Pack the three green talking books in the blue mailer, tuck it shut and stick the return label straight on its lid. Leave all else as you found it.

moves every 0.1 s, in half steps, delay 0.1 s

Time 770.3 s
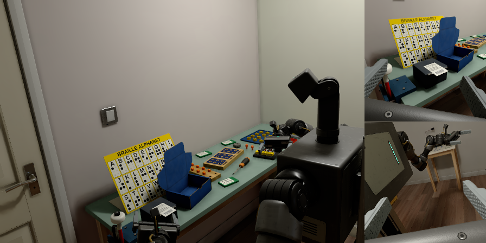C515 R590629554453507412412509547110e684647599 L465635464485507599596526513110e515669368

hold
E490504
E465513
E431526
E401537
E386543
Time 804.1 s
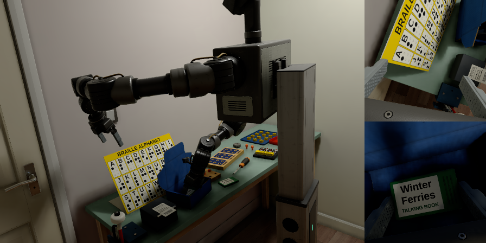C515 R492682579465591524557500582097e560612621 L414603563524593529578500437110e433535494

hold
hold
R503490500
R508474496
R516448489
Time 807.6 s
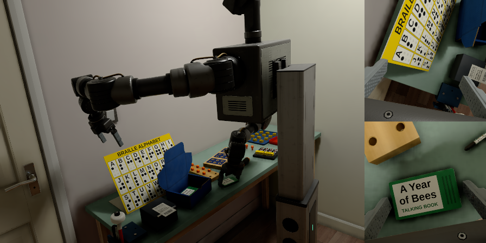C515 R545686604482593533587500550110e599615644 L414603562524593529578500437110e433535494

hold
R500500500500498500460
R500500500500498500460
R500500500500500500460
R500500500500500500460
R501498498500500500490
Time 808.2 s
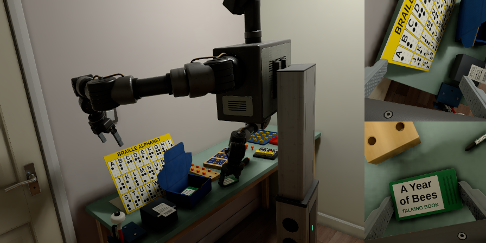C515 R545686604481593533586500551097e599615644 L414603563524593529578500437110e433535494

R501484496500500500490
R502464491500500500490
R499436484499498502500
R492418477500496503500
R470414470502490501500
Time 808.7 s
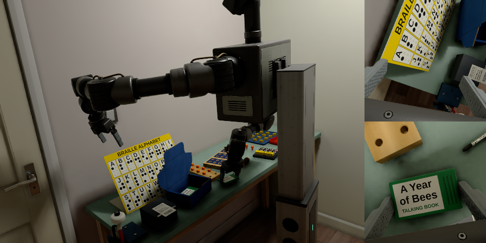C515 R545680602481593532586500551097e604617641 L414603563524593529578500437110e433535494

R448422463502486501500
R427432458500480500500
R415442454500478500500
R407454451500476500500
R407466451502476501500
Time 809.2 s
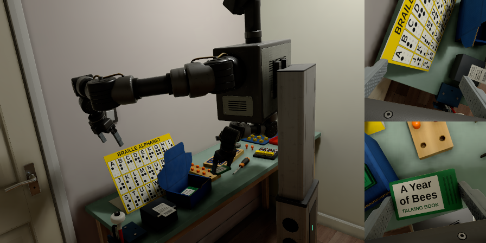C515 R533662593477593529579500561097e603622626 L414603563524593529578500437110e433535494

R404480448502476501500
R403494450500476500500
R399508447499474502500
R405516449499474502500
R422516457499478502500
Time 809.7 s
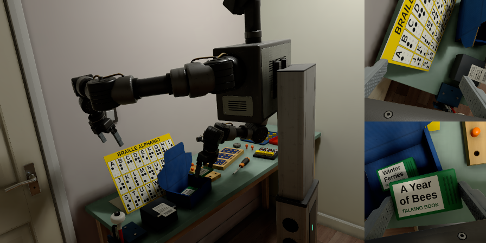C515 R510658581472593525565500576097e583622614 L414603563524593529578500437110e433535494

R446512469500486500500
R474506485
R491502496499498502500
hold
hold
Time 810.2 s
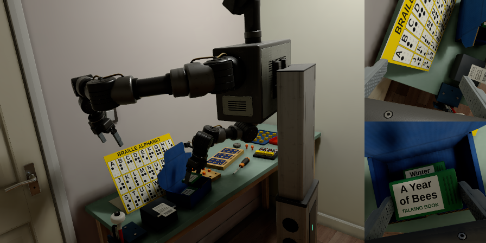C515 R498661575469593522557500582097e572619611 L414603562524593529578500437110e433535494

hold
R496516502
R490534507
R483558512
R479568514
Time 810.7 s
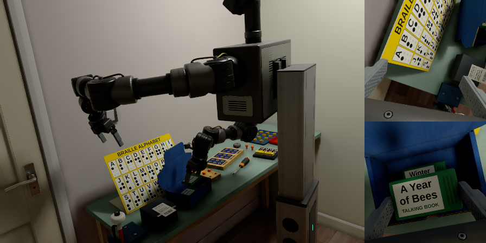C515 R497664575469593521557500582097e571619613 L414603562524593529578500437110e433535494

R481568516
R485554514
R491536508
R495520504
R499508502
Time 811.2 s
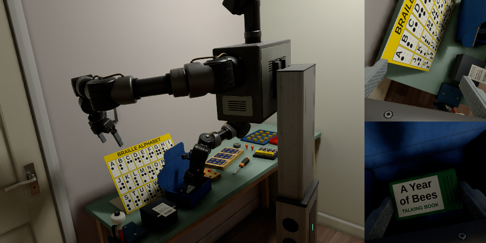C515 R493678579469593521557500582097e564615619 L414603563524593529578500437110e433535494

R500502500
hold
hold
R500500500501500498513
hold
hold
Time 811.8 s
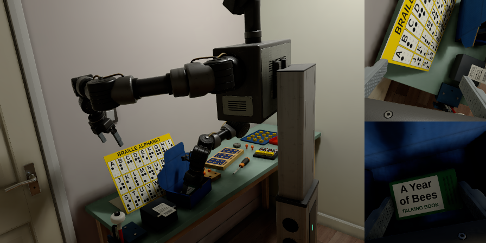C515 R493679579469593521557500582097e563615619 L414603563524593529578500437110e433535494

hold
R501496498
R505480496
R513458492
R523430490
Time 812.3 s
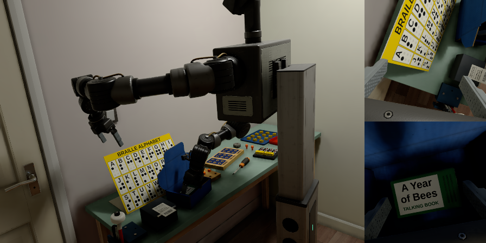C515 R493677578469593522557500582110e564615618 L414603563524593529578500437110e433535494

R534416495
R546426522
R559452551
R569478581e596522532
R574492598e607516545
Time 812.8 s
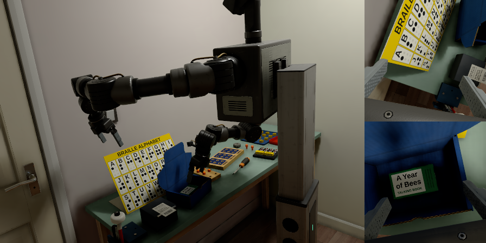C515 R503661583469593521557500582110e577621614 L414603562524593529578500437110e433535494

R577500607e611510548
R573500602e607504537
R561500583e590500527
R544500558e564498515
R522500531e534498508
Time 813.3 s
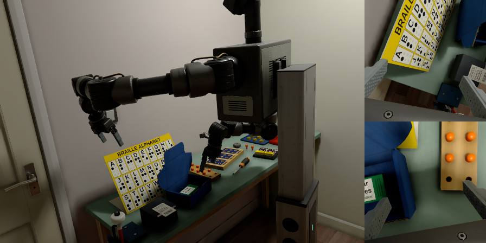C515 R519661605469593521556500583110e602623623 L414603563524593529578500437110e433535494

R508500513e514498505
Re500500503
R500500500
hold
B497500501
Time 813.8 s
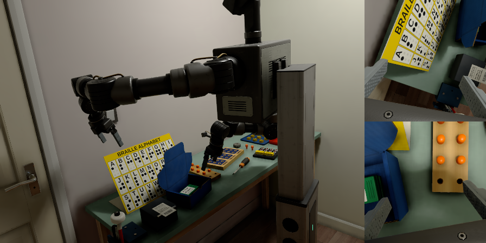C515 R521661608469593522557500582110e606623624 L414603563524593529578500437110e433535494

B487500503
B473500507
B458500510
B447499513
B439499515
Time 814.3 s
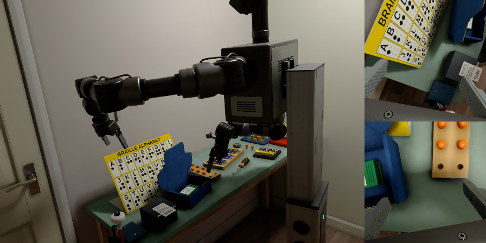C515 R529661600469593521555500584110e612623619 L422603552524593529579499438110e442535486

B437499515
B437499513
B442499513
B450500512
B462500509
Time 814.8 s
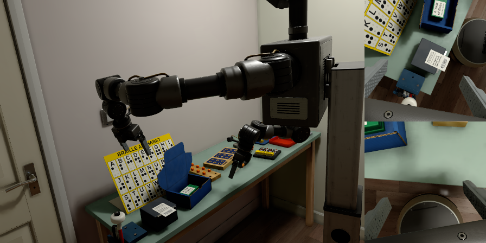C515 R552661578468593519550500586110e634623603 L449603526521593531582500443110e471535461

B475500507
hold
hold
hold
hold
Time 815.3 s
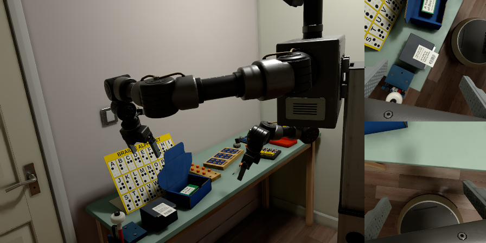C515 R559661573467593519549499587110e642623597 L456603519521593531583500444110e481535452

hold
hold
hold
hold
hold
